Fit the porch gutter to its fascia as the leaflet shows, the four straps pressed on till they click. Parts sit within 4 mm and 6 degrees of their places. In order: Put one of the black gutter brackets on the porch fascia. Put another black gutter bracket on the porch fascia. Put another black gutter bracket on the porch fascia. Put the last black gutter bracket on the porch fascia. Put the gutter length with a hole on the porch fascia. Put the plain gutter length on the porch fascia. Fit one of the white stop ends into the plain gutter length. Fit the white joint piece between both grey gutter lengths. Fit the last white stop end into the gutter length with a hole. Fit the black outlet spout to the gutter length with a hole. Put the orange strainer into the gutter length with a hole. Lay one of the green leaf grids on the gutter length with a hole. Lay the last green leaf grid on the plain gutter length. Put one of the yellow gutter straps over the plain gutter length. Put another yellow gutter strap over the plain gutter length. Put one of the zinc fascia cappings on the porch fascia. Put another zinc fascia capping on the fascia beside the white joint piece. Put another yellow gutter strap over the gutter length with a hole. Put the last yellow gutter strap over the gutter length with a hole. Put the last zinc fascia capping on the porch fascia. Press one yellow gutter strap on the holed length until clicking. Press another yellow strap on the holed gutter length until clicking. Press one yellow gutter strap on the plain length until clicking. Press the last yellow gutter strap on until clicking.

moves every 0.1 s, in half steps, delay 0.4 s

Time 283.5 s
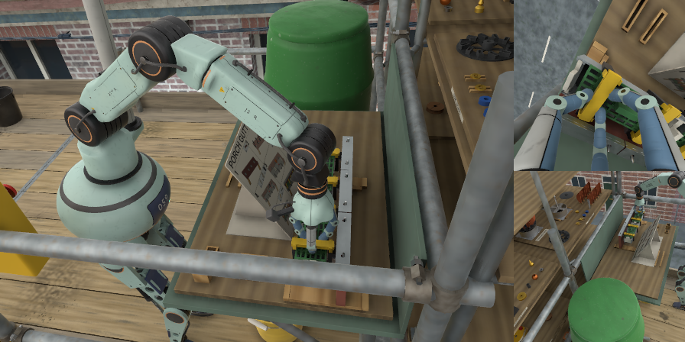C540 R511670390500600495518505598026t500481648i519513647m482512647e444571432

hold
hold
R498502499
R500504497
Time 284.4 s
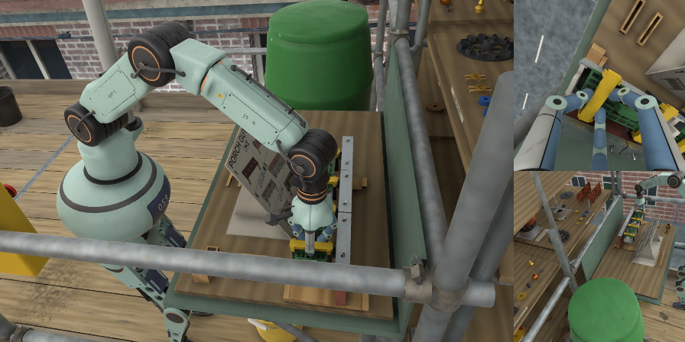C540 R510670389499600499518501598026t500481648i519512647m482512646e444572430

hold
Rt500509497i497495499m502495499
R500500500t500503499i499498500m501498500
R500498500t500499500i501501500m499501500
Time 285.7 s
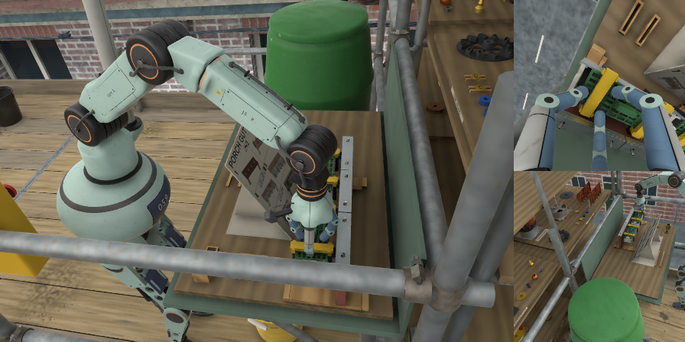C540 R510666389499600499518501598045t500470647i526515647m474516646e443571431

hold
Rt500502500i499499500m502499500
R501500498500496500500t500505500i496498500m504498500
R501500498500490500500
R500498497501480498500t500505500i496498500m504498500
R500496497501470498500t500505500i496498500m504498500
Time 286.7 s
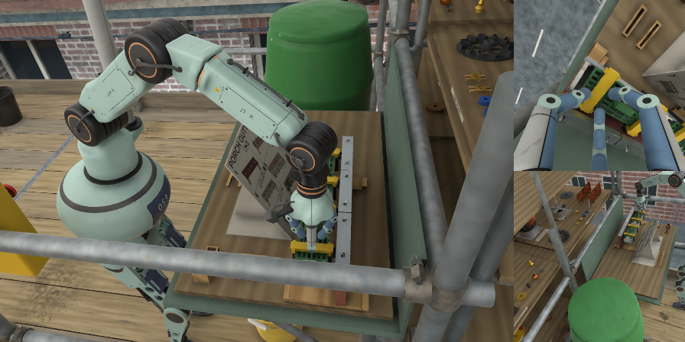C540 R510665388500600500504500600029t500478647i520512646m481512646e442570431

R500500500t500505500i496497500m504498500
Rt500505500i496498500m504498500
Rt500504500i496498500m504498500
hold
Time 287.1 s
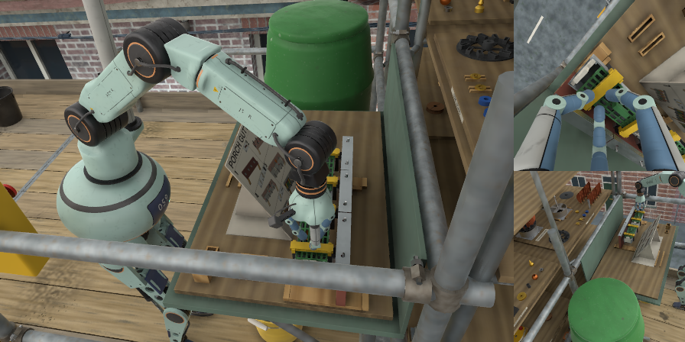C540 R510665388501600500493500600018t500485647i515509646m485508647e442570430

Ri497498500m503498500
Ri497498500
hold
hold
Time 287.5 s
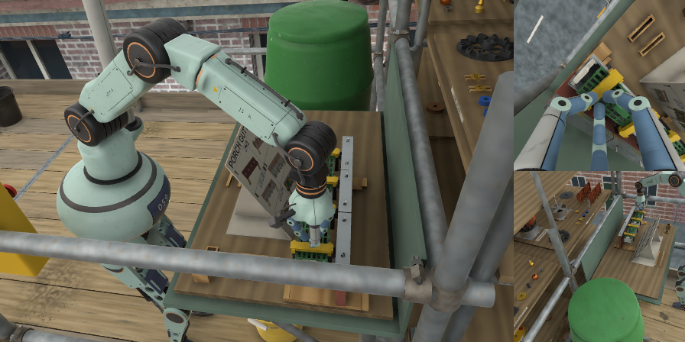C540 R510665388500600500493500600008t500490647i511507647m489506647e442570431

hold
hold
hold
hold
hold
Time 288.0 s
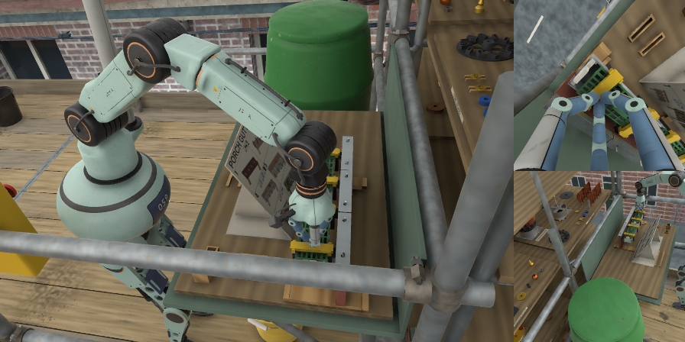C540 R510665388500600500493500600004t500490647i508505647m491505647e442570431

R500508500
R500518500500498500500
R500524500
R500526500
R500528500
R499536502
R499542502500500503500i501501501
R500546500
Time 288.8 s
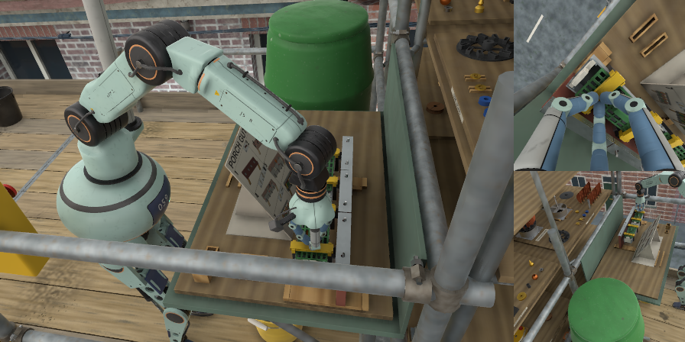C540 R510668388501600500492500600003t500490646i508505647m492505646e443572430

R502548501i502501502
Ri501500501
Ri500499501
hold
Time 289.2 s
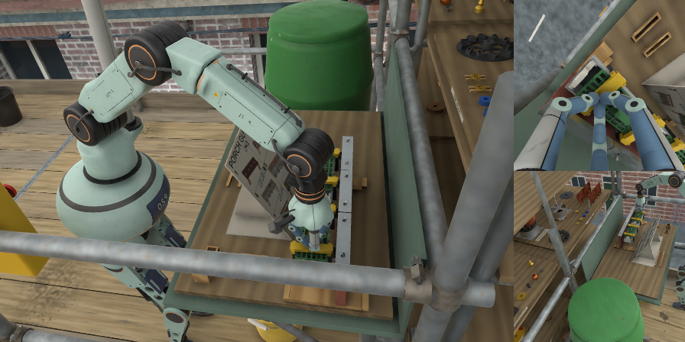C540 R510669388502600499492501600003t500491646i508505646m492506646e443572430

R502544501
R502536501
R502522501
R502496507
R506472518i501500501
R510470547
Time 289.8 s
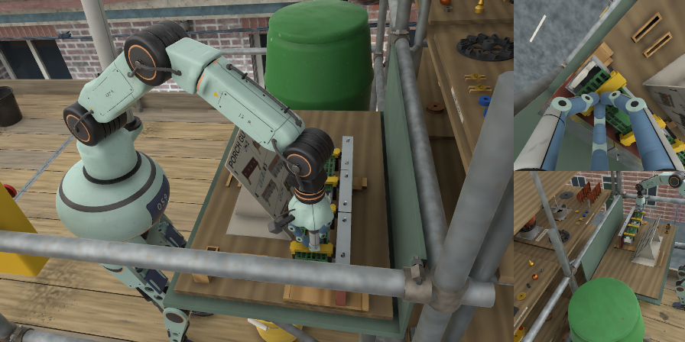C540 R510669388502600499492501600003t500491646i508505646m491506645e443572430

R514482577
R517498592
R518502591
R516504581
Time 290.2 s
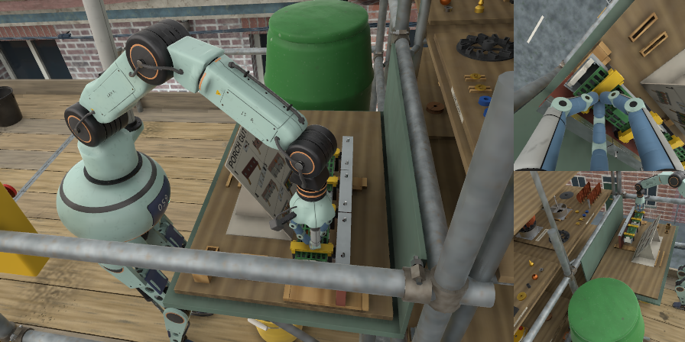C540 R511665391500600500492500600004t500490647i508504647m491505647e442569433

R512508570
R508520543
R503530515
R500534500
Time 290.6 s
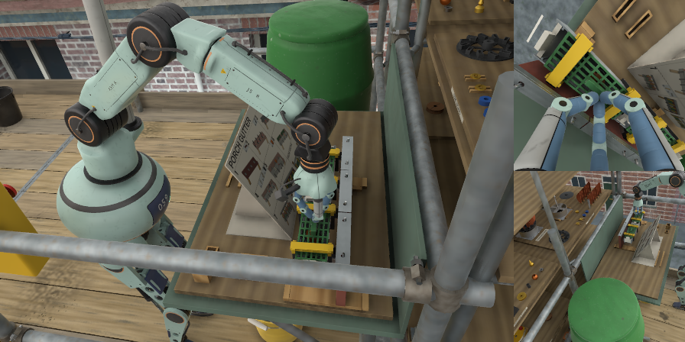C540 R515664410500600500492500600004t500490647i509505647m491505647e443565442

R498532499
R498540499
R498546499
R500546500
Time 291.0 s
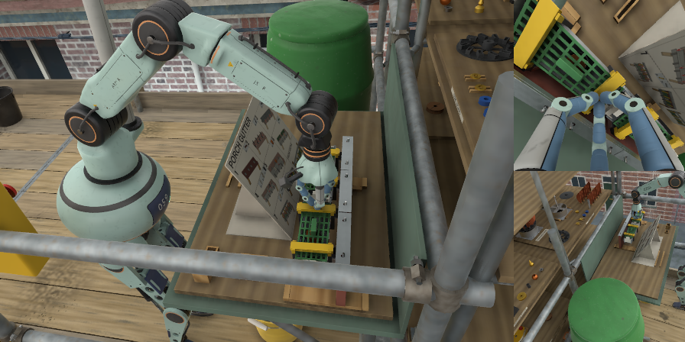C540 R516668418500600500492500600003t500490646i509505647m492505646e445566444

R500546500
hold
hold
R501532498
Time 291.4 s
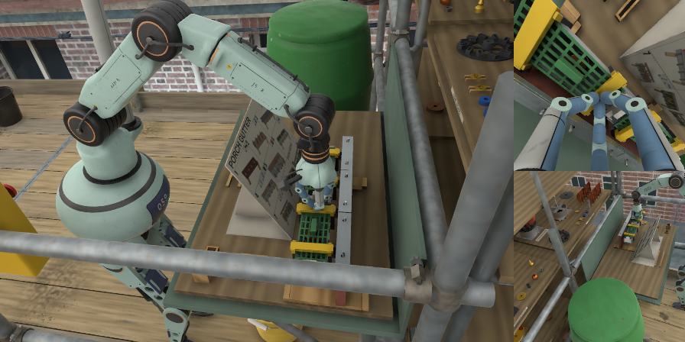C540 R516669417502600499492501600004t500491646i509505646m491505646e445566444

R502518501
R503494513
R507472529
R512470560
R516484584
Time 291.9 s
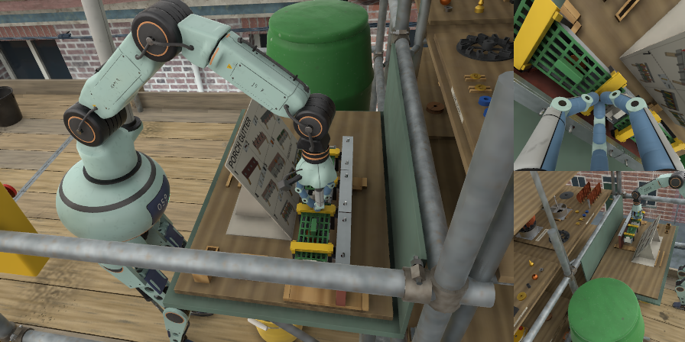C540 R516669418501600500492501600004t500490646i509505646m492505646e445566444

R515498594
R518504588
R511518559
R505532528
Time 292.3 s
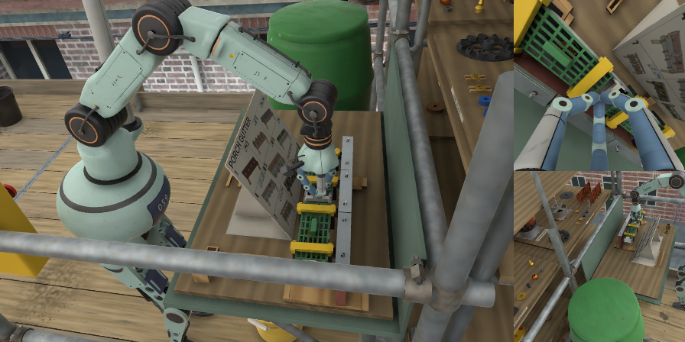C540 R518664429500600500492500600004t500490647i509505647m491505647e444563450

R501536508
R499534502
R499540502
R500544500
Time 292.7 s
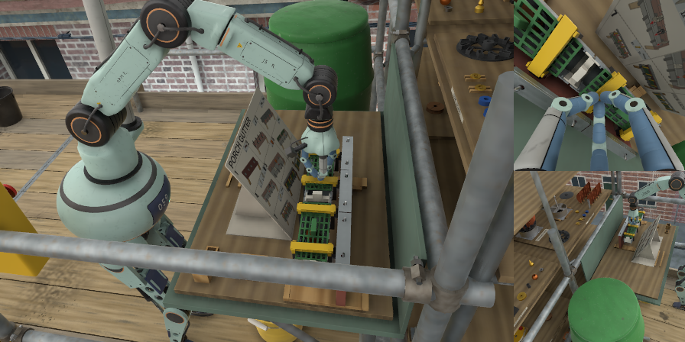C540 R521668443500600500492500600004t500490647i509505647m491505647e446564456

R500544500
R501544498
hold
Ri500501501
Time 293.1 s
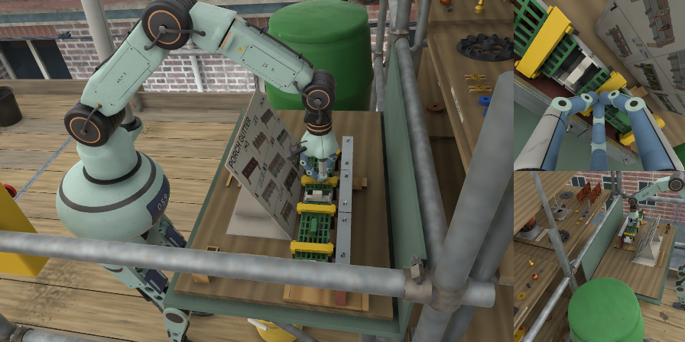C540 R521669443502600500492500600003t500489647i508503645m492504645e447565456

R501542498
R501532498
R502518501
R502494507
R504470517
R510468547
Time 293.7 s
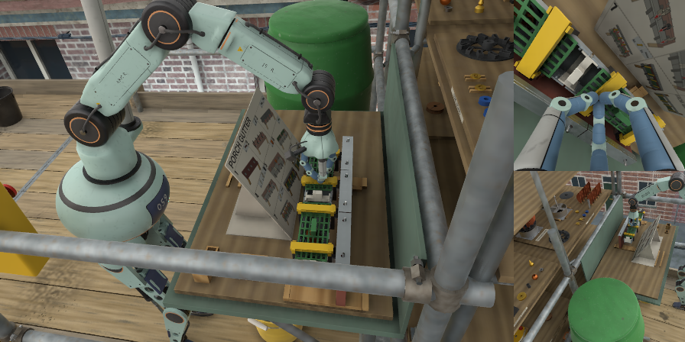C540 R521669443501600500492500600003t500489646i508504645m492504645e447565456

R512484576
R518498591
R518502588
R514506583
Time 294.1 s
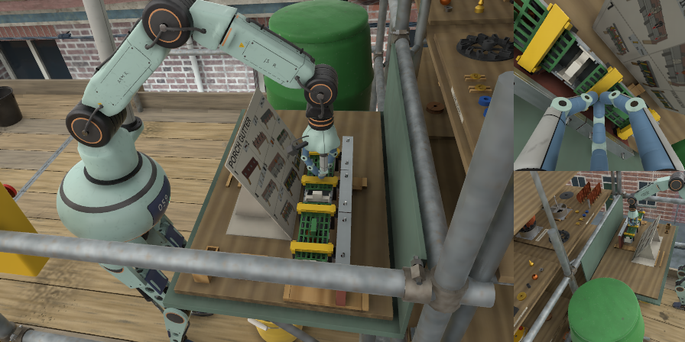C540 R522664448500600500492500600004t500490647i508504646m491505647e446563458

R513508571
R508520543
R503532515
R499536502
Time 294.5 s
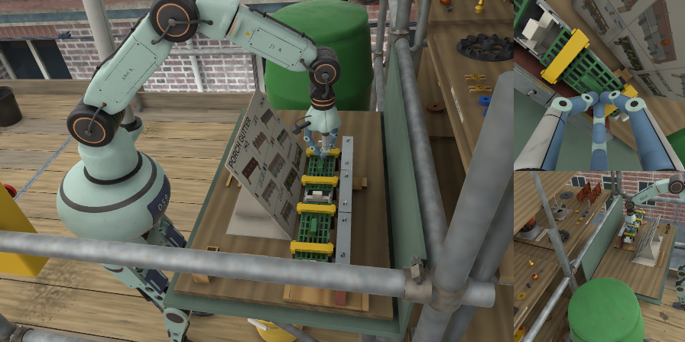C540 R526664467500600500492500600004t500490647i508504646m491505647e448565467

R498532499
R497540500
R497546500
R498548499
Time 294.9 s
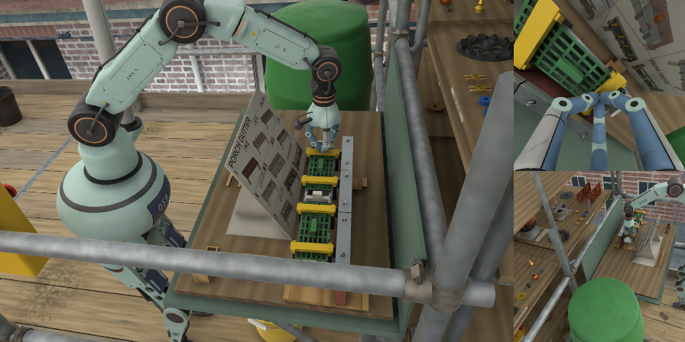C540 R527668473501600500492500600003t500491646i508505646m492505646e450567469

hold
hold
R499536502t500500501
R499520502t500500501m501500500
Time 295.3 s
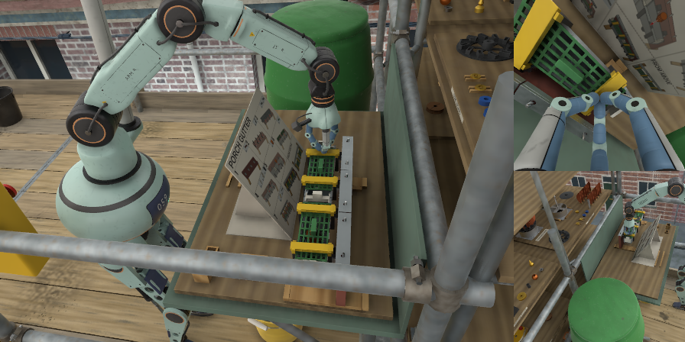C540 R527669473502600500492500600003t500491645i508505645m492506645e450567469

R498492499t500498500i502501500m498501500
R494458498t500495500i504502500m496502500
R481424492t500488500i510506500m490506500
R460414485t500477501i520511501m480511501
R437424479t500477501i521512501m479511501
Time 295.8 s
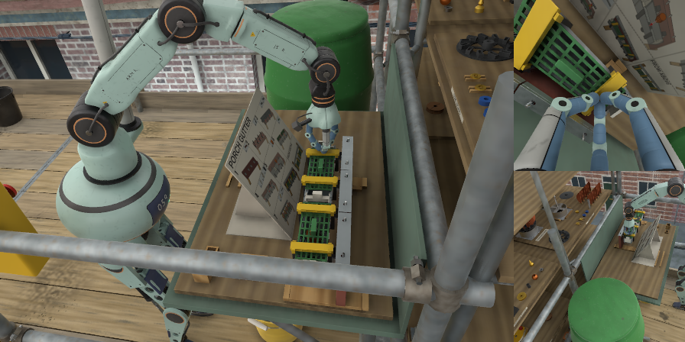C540 R527668473500600500492500600003t500491646i508505646m492506645e449567469

R423434474
R421442473t500492500
R431452476m497502500
R453470484
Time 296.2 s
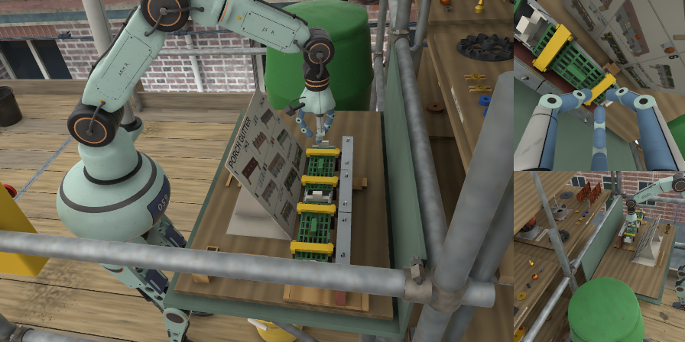C540 R519652470501600500492500600042t500470647i525514646m475514646e439556468

R472482490
R488492495
hold
hold
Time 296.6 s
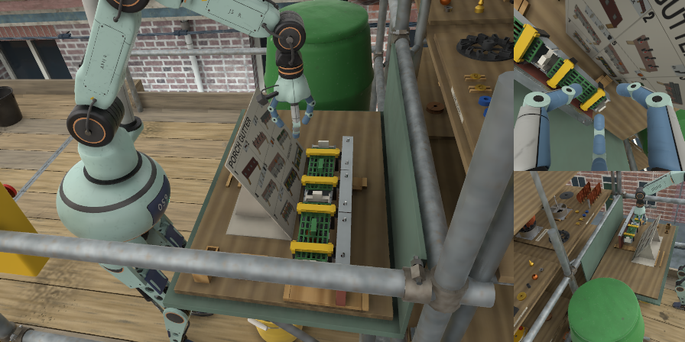C540 R504641465501600500492500600059t500462647i533519647m468519646e424545466

hold
hold
hold
hold
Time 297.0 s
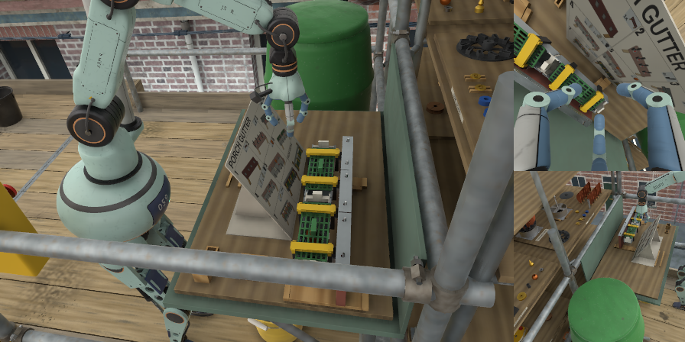C540 R503640464500600500492500600059t500462647i533519647m468519646e423545466

hold
hold
hold
hold
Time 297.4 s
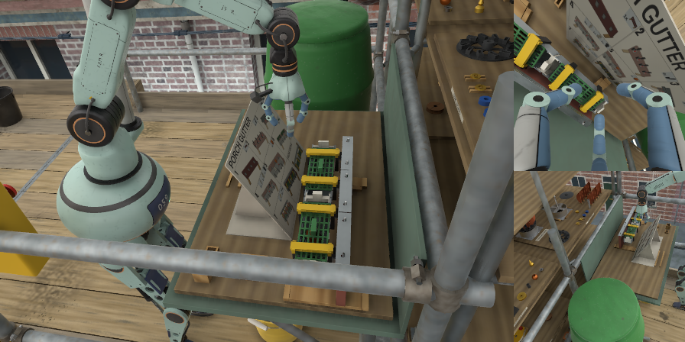C540 R503640464500600500492500600059t500462647i533519647m468519646e423545466

hold
hold
hold
hold
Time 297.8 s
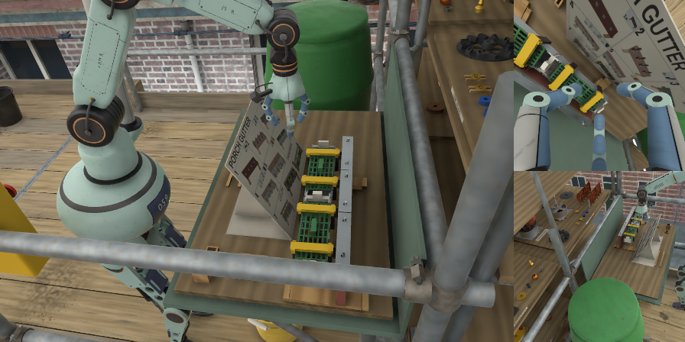C540 R503640464500600500492500600059t500462647i533519647m468519646e423545466

done
